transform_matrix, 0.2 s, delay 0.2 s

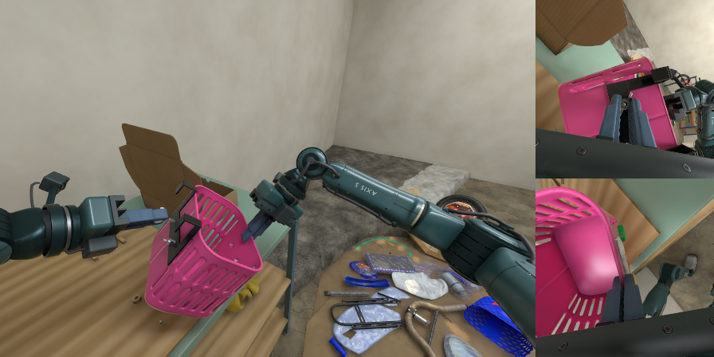R 480 -17 163, -16 68 -72, 15 -70 -70, 2. L 470 152 242, 63 -65 -42, -30 -71 64, 12. Base. Camera 120 -12 504, 87 -12 -48, -13 -99 0
right matrix: 0.977 0.146 -0.157 0.480 0.214 -0.703 0.678 -0.017 -0.012 -0.696 -0.718 0.163; gripper: 0.002
left matrix: 0.713 -0.299 0.634 0.470 0.281 -0.706 -0.650 0.152 0.642 0.642 -0.419 0.242; gripper: 0.012
base: 0.000 0.000 0.000

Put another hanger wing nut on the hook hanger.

right matrix: 0.977 0.144 -0.159 0.480 0.214 -0.695 0.686 -0.017 -0.012 -0.704 -0.710 0.164; gripper: 0.000
left matrix: 0.721 -0.299 0.625 0.473 0.280 -0.699 -0.658 0.142 0.633 0.649 -0.421 0.233; gripper: 0.000
